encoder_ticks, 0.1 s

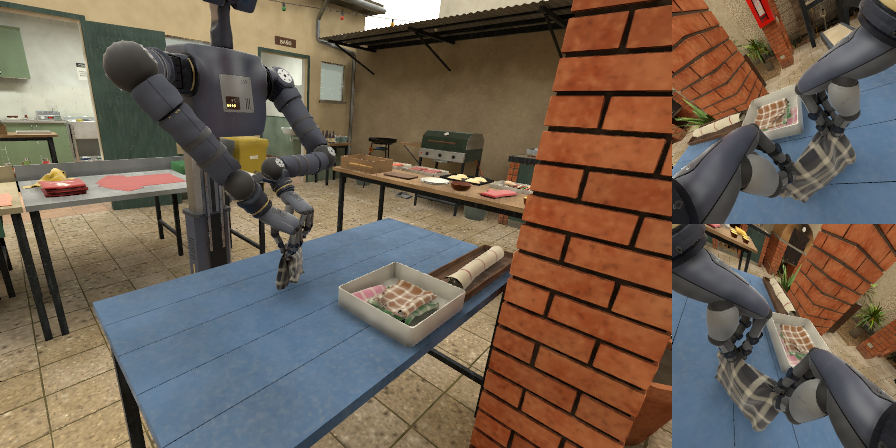R joints 90 38 -141 97 -21 -7 124, 492 -140 161, -7 15 -99, 73 68 5, 1, tips 15 35 124, 21 50 125, 1 51 125, -13 47 122, -28 49 109. L joints 38 11 -83 98 -1 -88 98, 447 -57 161, 8 -14 -99, -97 -22 -5, 0, tips 16 -36 125, 22 -50 126, 8 -51 126, -13 -47 121, -27 -49 109. Torso joints 905. Base. Camera 1106 -750 529, -56 76 -32, 79 61 4
3068,2475,439,3155,1806,1971,3457,1,15,35,124,21,50,125,1,51,125,-13,47,122,-28,49,109,2484,2174,1104,3167,2035,1047,3167,0,16,-36,125,22,-50,126,8,-51,126,-13,-47,121,-27,-49,109,905,0,0,2048

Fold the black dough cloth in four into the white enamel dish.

3092,2416,403,3201,1869,1870,3487,0,21,76,102,18,25,113,5,40,119,-13,47,122,-27,49,109,2491,2256,1099,3236,2054,1087,3137,0,21,-78,101,18,-27,114,5,-37,119,-13,-47,122,-27,-49,109,905,0,0,2048
